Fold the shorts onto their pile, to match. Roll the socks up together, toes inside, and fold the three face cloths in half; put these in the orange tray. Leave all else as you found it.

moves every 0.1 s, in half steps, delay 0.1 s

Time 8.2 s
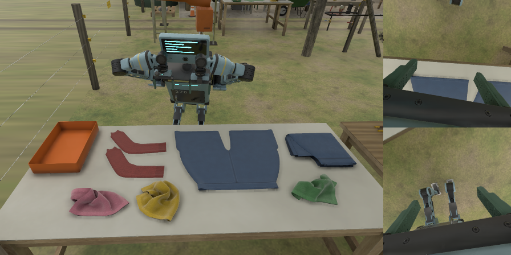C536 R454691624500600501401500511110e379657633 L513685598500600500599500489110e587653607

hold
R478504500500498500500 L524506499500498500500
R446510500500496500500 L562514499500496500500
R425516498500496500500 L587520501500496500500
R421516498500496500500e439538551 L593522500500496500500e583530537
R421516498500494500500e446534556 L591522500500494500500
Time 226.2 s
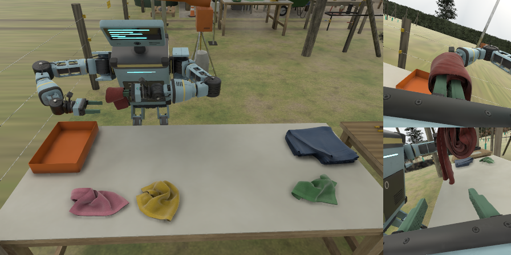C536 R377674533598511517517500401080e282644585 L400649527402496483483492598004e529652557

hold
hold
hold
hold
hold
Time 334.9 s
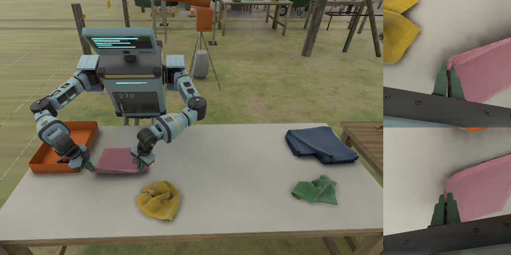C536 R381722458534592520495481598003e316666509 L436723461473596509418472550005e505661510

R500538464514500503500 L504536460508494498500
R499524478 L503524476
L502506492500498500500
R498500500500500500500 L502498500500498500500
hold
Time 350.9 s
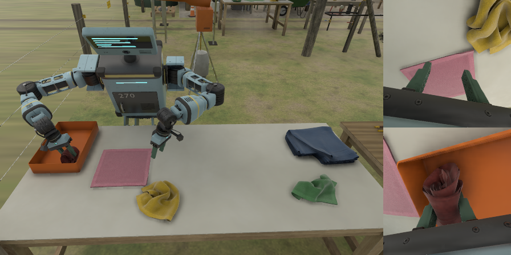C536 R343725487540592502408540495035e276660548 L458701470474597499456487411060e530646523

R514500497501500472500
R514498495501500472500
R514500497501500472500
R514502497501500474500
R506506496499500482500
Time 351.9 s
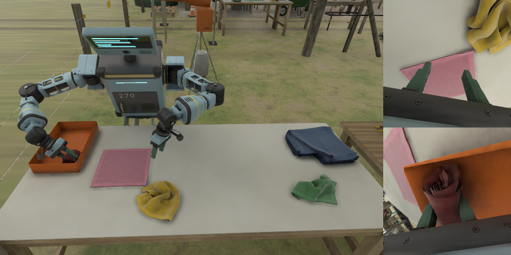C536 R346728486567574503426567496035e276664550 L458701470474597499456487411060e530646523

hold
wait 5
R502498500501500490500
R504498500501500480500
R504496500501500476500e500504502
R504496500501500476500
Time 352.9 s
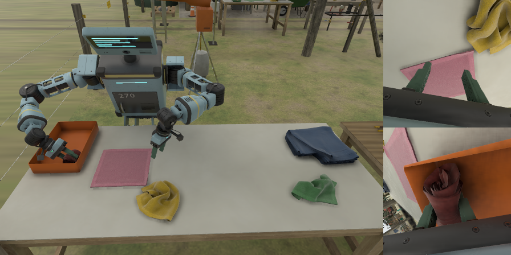C536 R346728486574568504432574497035e276665551 L458701470474597499456487411060e530646523

R502494498501500478500
R502496500501500480500
R502498500501500486500
hold
hold
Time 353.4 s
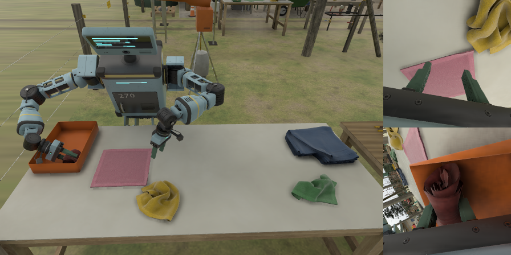C536 R347727486584554504446584498035e277667551 L458701470474597499456487411060e530646523

hold
hold
R502496500500500500510
R504492502500500500519
R504490502
R502490500
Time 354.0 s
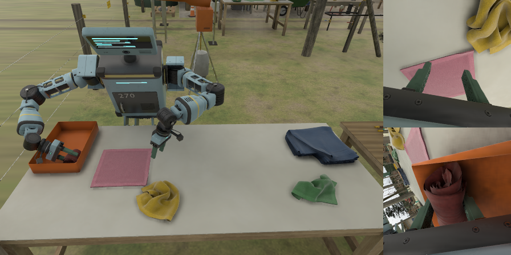C536 R347726486584554504446584498054e276666551 L458701470474597499456487411060e530646523

hold
R500498500
hold
hold
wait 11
R476502499499500514506
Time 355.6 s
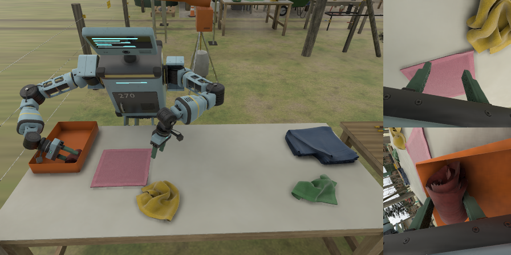C536 R348725486584554504446584498054e276666551 L458701470474597499456487411060e530646523

R452504498499500528512
R444502497498500532500
R448498497498498530500
R464480496497494528500
R482460497497488524503
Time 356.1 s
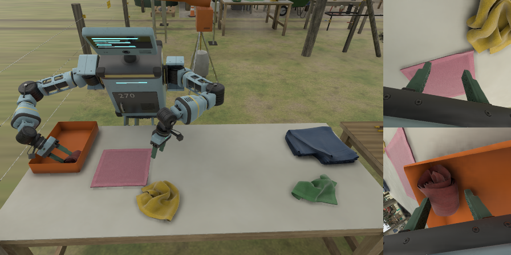C536 R335723485566575504426567495066e274661553 L458701470474597499456487411060e530646523

R490452498497486520500
R492452496497484520500
R492450496499484520500
R492454496499486518500
R494472498499492510500
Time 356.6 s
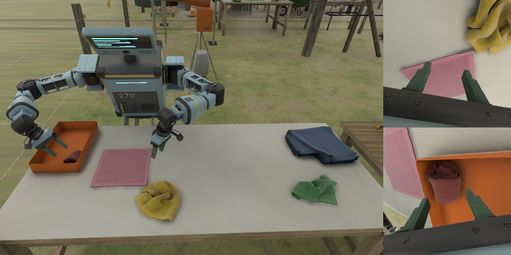C536 R333711484552585510417553483069e275658551 L458701470474597499456487411060e530646523

hold
hold
R500502500500500500500
hold
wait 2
R520498499492488502500e502492492 L492504504502494500500
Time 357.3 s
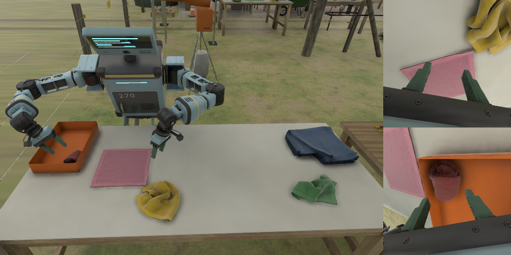C536 R332709484549587511416550481069e275657549 L458701470474597499456487411060e530646523

R540494498486476505497 L484506507502490498500
R548492496484472505500 L480508509502490498500
R546494498484474505500 L480508509502490498500
R544494498484474505500 L480508509504488498500
R544494496484474505500 L482506509504488498500
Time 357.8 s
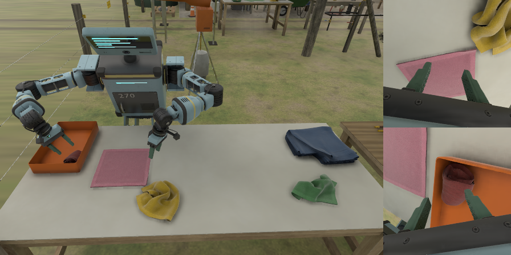C536 R344707483542590509421541454066e278657543 L453703472476597498465490407060e527646521

R546496496484472505500 L482508509502490498500
R546494496482472505496 L482508509502490498500
R546494496482474503500 L480508509504490498500
R544494496484474503494 L480508507504488498500
R544494496484474505500 L482508507502488498500
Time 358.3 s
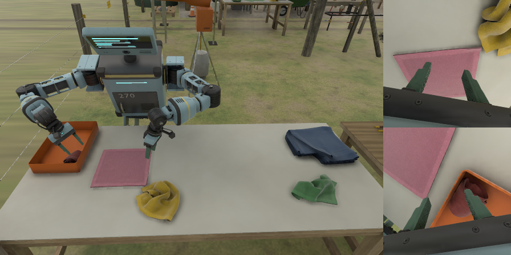C536 R356706482537593504435529429066e283658536 L448705475478598499475493403060e524647519

R544496496484474505500 L482508509502490498500
R544504496488472505500 L482512509502490498500
R542514496492472508500e528502463 L480516509502488498500
R542518496492472508500 L480516509502488498500e486498491
R542518496492470508500 L480516509502490500500
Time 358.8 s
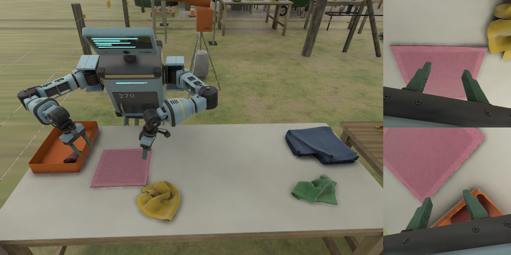C536 R367707481531595502453518414060e288659529 L443709477480598499484495401060e521648517

R540518498492470506500 L480514509502490500500
R540520498492472506500 L482518509504490498500
R540520496492472508500 L482518507502488498500
R540520496492472508500 L480518507502488498500
R542518496492472508500 L480516509502490500500
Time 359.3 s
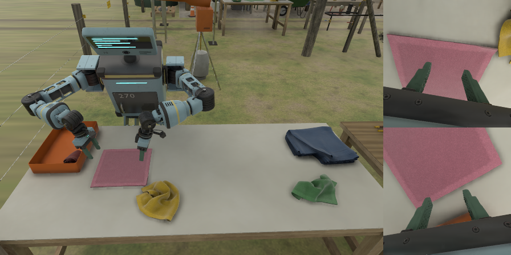C536 R379713480524597503478508403060e298662520 L438713479482598499495498400060e517649514

R542518496492470508500 L482516509502490500500
R542518496492470508500 L482518509502488498500
R538516496492474506500 L482516509502490498500
R522510497496484504500 L488508505502494500500
hold
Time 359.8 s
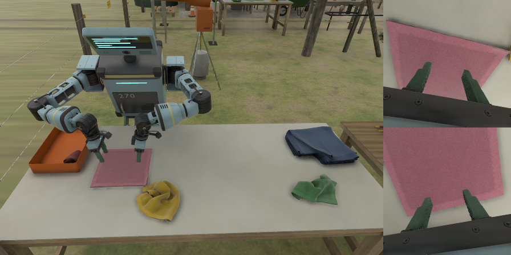C536 R390718480517599501505500400060e310664511 L432718482483598499505500400060e513651512

R500500500
hold
R500504500 L500504500
R500522500 L500522500
R498542500 L498540500
R496550502 L498548502e492518498
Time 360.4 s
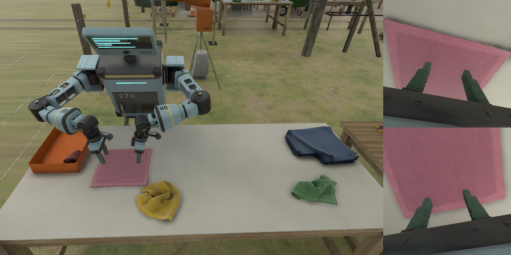C536 R390722480517599501505500400060e310667512 L432722482482598499505500400060e512654512

R498550502e498516506 L498546500
R498550500 L498546500
R498546500 L498546502
R498530500 L498528500
L500508500
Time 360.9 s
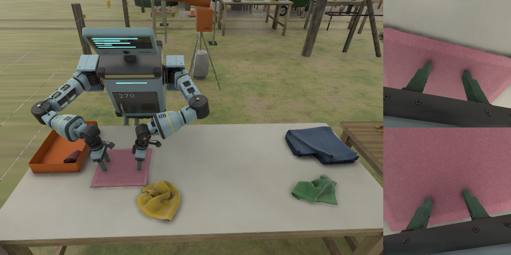C536 R389734480517598501505500400060e310671513 L431733482482598499505500400060e510659512

hold
hold
R500504500500500500492 L500504500500500498492
hold
L502504500500500500500
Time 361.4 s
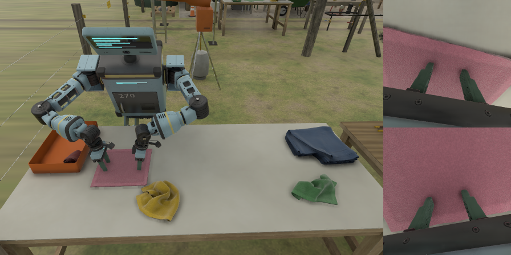C536 R389734480517598501505500400052e310671513 L431733482483599499505500400052e510659512

hold
R500506500500500500492 L502504500500500500492
hold
R498504500
hold
R500506500500500500493 L500504500500500500493
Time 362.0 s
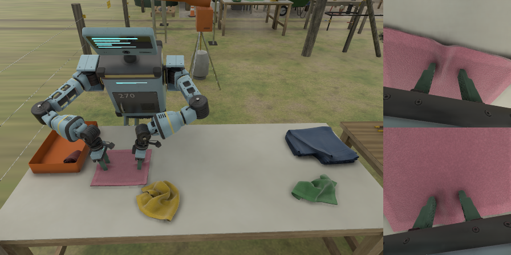C536 R389734480518598501505500400044e310671513 L431733482482598499505500400044e510659512

hold
hold
hold
R498504500500500500492 L502504498500500500492
hold
hold
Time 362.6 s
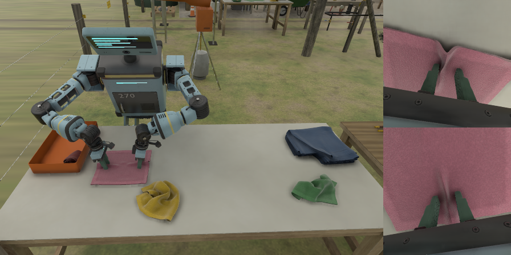C536 R389734480518598501505500400029e310671513 L431733482482598499505499400030e510659512

hold
R500506500500500500492 L502504500502500498492
hold
L500506500500500500500
hold
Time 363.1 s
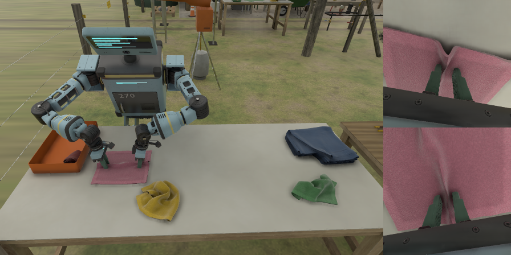C536 R389734480518598501505500400022e310671513 L431733482483598499505500400022e510659512

R500504500500500502492 L500504500500500500492
hold
hold
hold
R498506498500500500495 L502506500502500500494
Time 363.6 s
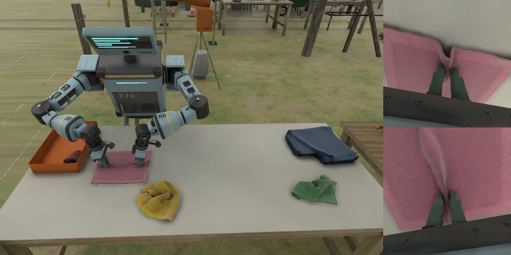C536 R389734480517599500505500400014e310671513 L431733482482598498505499400015e510659512

hold
R498504500500500500497
hold
hold
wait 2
R500504500502500500490
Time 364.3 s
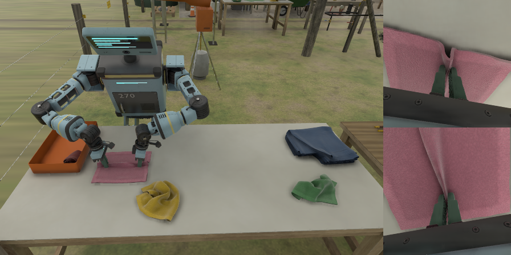C536 R389734480517598500505499400005e310671513 L431733482482598499505500400009e510659512

hold
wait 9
L502506500500500498500
hold
hold
hold
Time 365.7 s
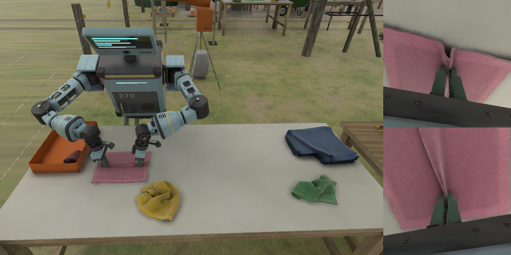C536 R389734480518598501505500400004e310671513 L431733482482598499505499400009e510659512

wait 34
R500486500 L502488502
R500466500 L502468502
R500452500 L500456500
R498452502 L500456500
R498452500 L500456500
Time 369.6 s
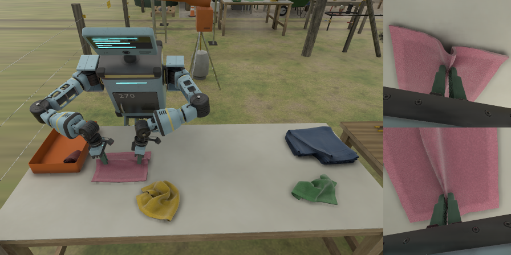C536 R389726480517598501505500400004e310669513 L431726482483598499504500400009e511656512

R500452500 L500454500e504470500
R500442500 L500444500e504464500
R500432500 L500432500e506462502
R500428502 L500428500e504464502
R500428502 L500426500e502464502
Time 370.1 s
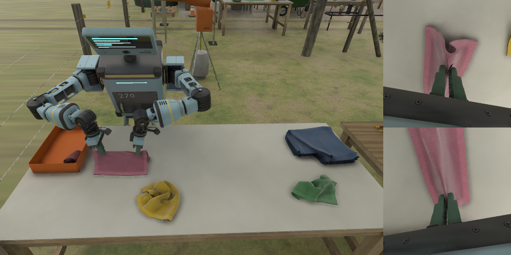C536 R389710480517598501505500400004e309662511 L431710482483598499505499400009e512648512

R500430502 L500430500e500462502
R500428500 L500428500
R500428500e504460494 L500428500
R500428500e506458494 L500428500
R500428500e508462494 L500428500
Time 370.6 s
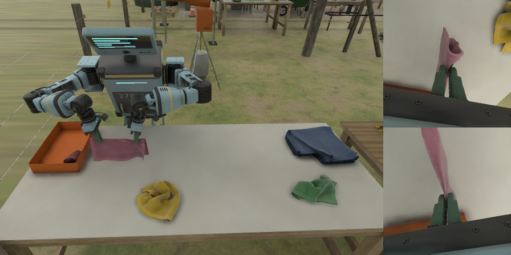C536 R389688480517598501505500400004e310650510 L431688482483598499505500400009e513636513

R500434500e506468496 L500434500
R500460500 L500458500
R500488502
hold
hold
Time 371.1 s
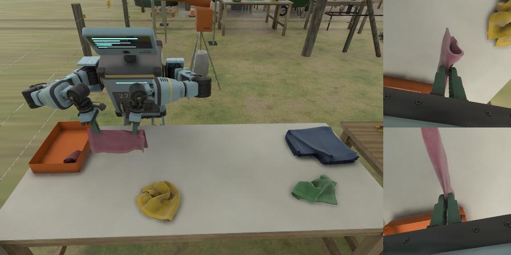C536 R389679480517598501505500400004e311645509 L432679482483599499504500400009e512631514

hold
hold
hold
hold
hold
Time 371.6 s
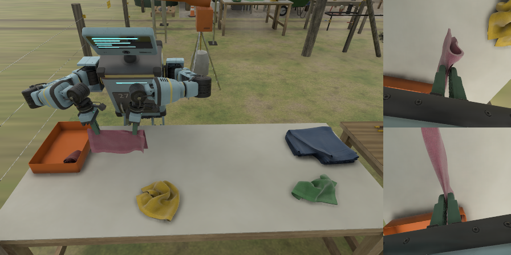C536 R389679480517598501505500400004e311645509 L432679482483599499504500400009e512631514

hold
hold
hold
hold
hold
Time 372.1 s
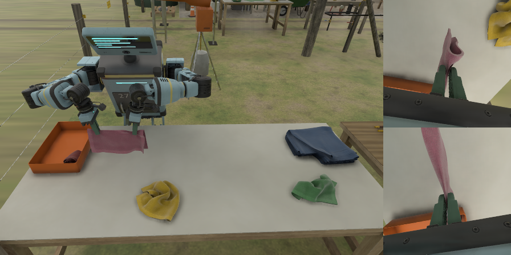C536 R389679480517598501505500400004e311645509 L432679482483599499504500400009e512631514

hold
hold
hold
hold
hold
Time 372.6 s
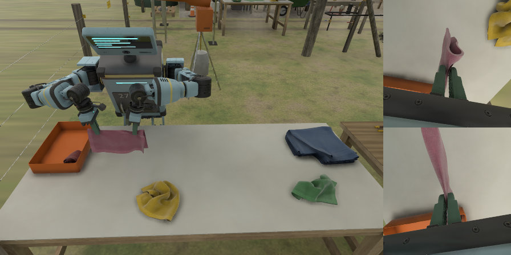C536 R389679480517598501505500400004e311645509 L432679482483599499504500400009e512631514

hold
hold
hold
hold
hold
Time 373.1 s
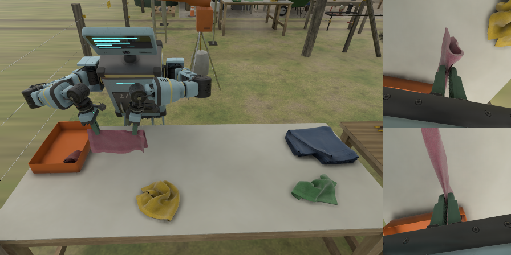C536 R389679480517598501505500400004e311645509 L432679482483599499504500400009e512631514

hold
hold
hold
hold
hold
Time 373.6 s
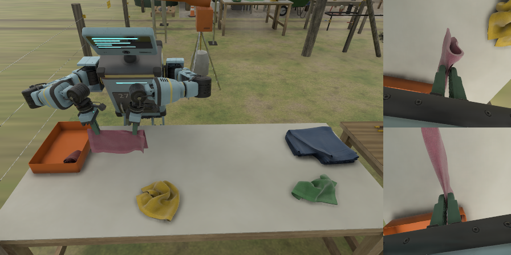C536 R389679480517598501505500400004e311645509 L432679482483599499504500400009e512631514

hold
hold
B499500496
B499498487
B498497475
B497496464
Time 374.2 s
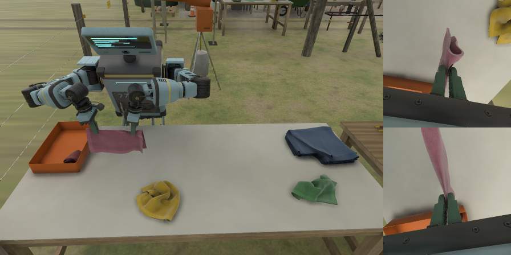C536 R386679481517598500503500400004e309645511 L428679482483598499502500400009e510631512

B497495454
B496493446
B496492439
B495492433
R498500500500502500500 B495492427
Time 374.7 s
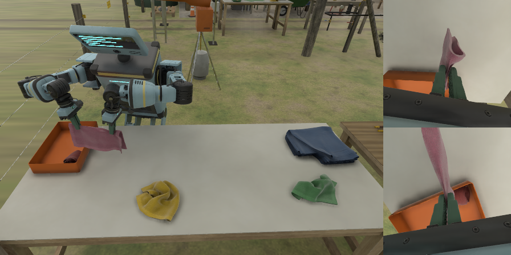C536 R359679491517598497483500401004e291645534 L401679484483599503482500402008e489631498

B494491424
B494491423
R500500500 B494491423
L501500502500500500495 B494491425
B495492428
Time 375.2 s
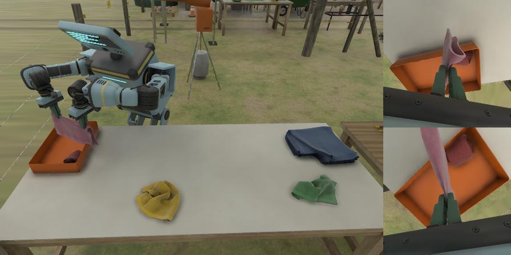C536 R324679515516598492455500411004e272645575 L363679496485599508454500411008e452631484

B495493433
B496493439
B496493447
B497494457
B498496467
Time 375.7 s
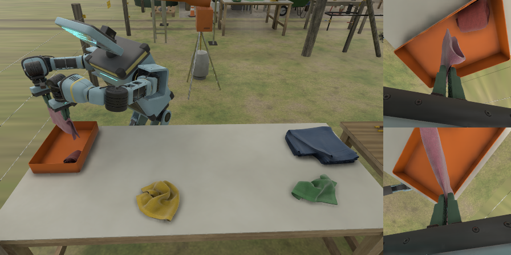C536 R302679543513598488434500425004e266645618 L334679515487599511434500425006e414631481

B498498477
L500500497 B499499487
hold
hold
hold
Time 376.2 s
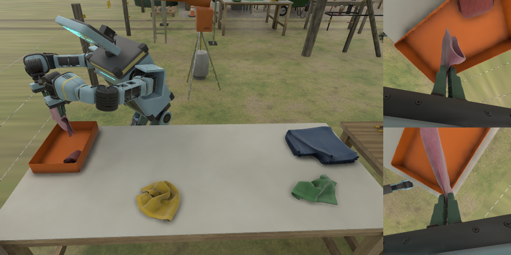C536 R299679548513598488431500428004e266645625 L329679519488599512431500428006e407631482

hold
hold
hold
hold
hold
